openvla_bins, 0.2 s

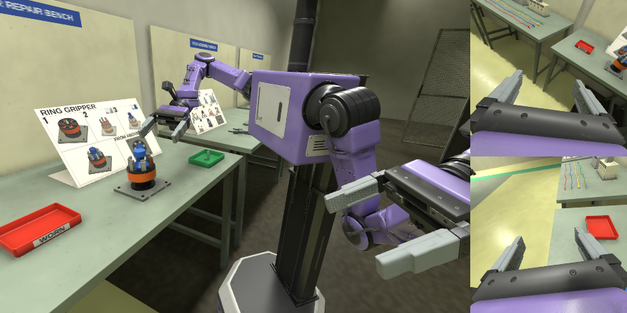R -220 -63 628, -24 68 -69, -97 -15 19, 94. L 150 88 268, -92 39 5, -13 -41 90, 94. Base. Camera 432, 6 -92 -38

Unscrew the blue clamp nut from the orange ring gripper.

128 128 128 128 128 128 255 128 128 128 128 128 128 255 128 128 105
